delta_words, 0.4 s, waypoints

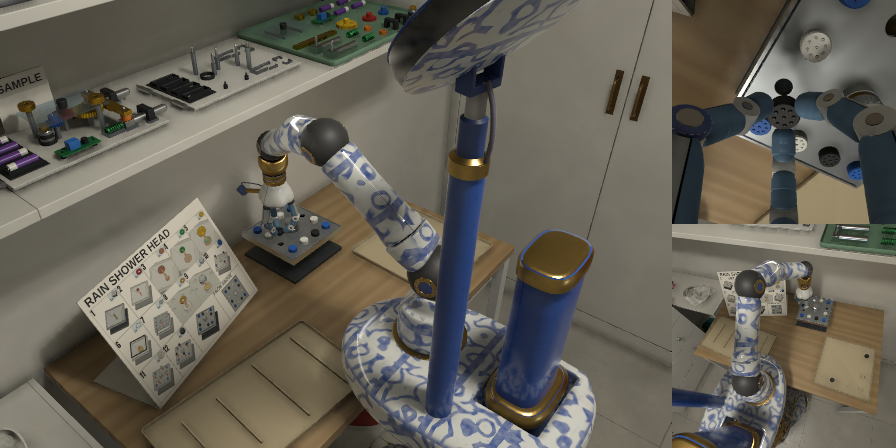R -171 977 1332, 0 100 0, 61 0 79, 19, tips 0 -17 147, 15 9 146, -16 9 146. Base. Camera 1118, -1 59 81, 100 2 0

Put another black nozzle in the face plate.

R right 1 down 25 close 15t500504498i496497498m506496497 B500500500
